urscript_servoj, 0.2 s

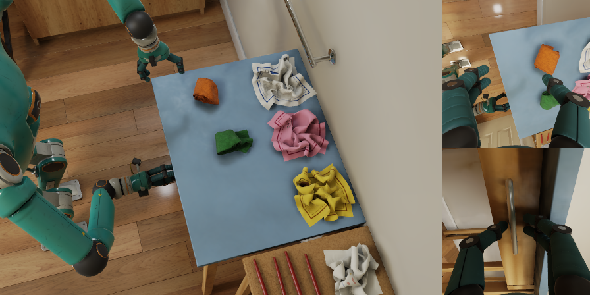R joints 52 49 -85 102 -60 -83 121, 511 -191 690, 100 1 -1, 1 -1 100, 25, tips 0 -23 146, 12 20 147, -12 20 146. L joints 147 47 -122 102 -70 51 60, 536 59 894, 21 -4 -98, 96 -20 21, 89, tips 0 54 146, 12 -53 147, -12 -53 147. Torso joints 390. Base. Camera 426 -760 2180, 15 38 -91, 96 -27 5
servoj([0.9103, 0.8591, -1.4762, 1.7774, -1.0531, -1.4416, 2.1176]) # right
rq_move(204) # right
set_thumb([0.000, -0.023, 0.146]) # right
set_index([0.012, 0.020, 0.147]) # right
set_middle([-0.012, 0.020, 0.146]) # right
servoj([2.5657, 0.8163, -2.1283, 1.7746, -1.2175, 0.8846, 1.0403]) # left
rq_move(74) # left
set_thumb([0.000, 0.054, 0.146]) # left
set_index([0.012, -0.053, 0.147]) # left
set_middle([-0.012, -0.053, 0.147]) # left
set_torso([0.390])
set_base([0.000, 0.000, 0.0000])

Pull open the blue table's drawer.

servoj([0.9117, 0.8610, -1.4747, 1.7799, -1.0498, -1.4399, 2.1159]) # right
rq_move(215) # right
set_thumb([0.000, -0.018, 0.146]) # right
set_index([0.012, 0.015, 0.147]) # right
set_middle([-0.012, 0.016, 0.146]) # right
rq_move(73) # left
